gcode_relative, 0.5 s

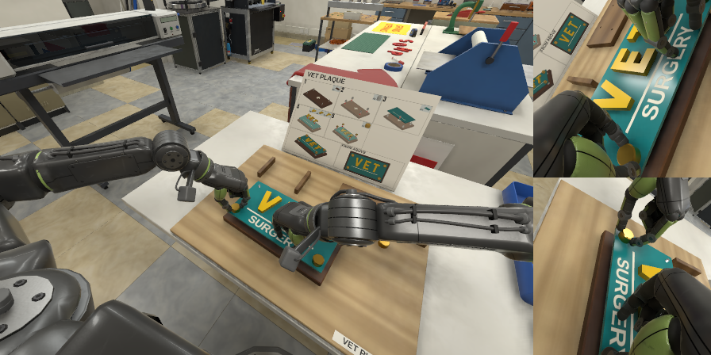R 348 95 71, 1 1 -100, 49 87 1, 19, tips 15 23 124, 15 71 126, 6 44 75, -10 40 66, -21 39 60. L 388 255 73, 0 1 -100, -65 76 0, 8, tips 16 -31 124, 15 -64 125, 7 -44 64, -10 -41 57, -22 -41 51. Base. Camera 93 34 529, 66 29 -70, 40 -92 0

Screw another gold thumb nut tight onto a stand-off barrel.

T1 G91 G1 X0.3 Y0.1 Z-0.1 A0.0 B0.0 C0.0 S20.9
T1 M100 (index) 0.1 0.4 -1.1
T2 G91 G1 X-0.4 Y-0.7 Z-0.5 A-0.1 B0.0 C-16.0 S0.0
T2 M100 (middle) 0.0 -1.0 -0.7
T2 M100 (ring) -0.9 -1.5 -1.4
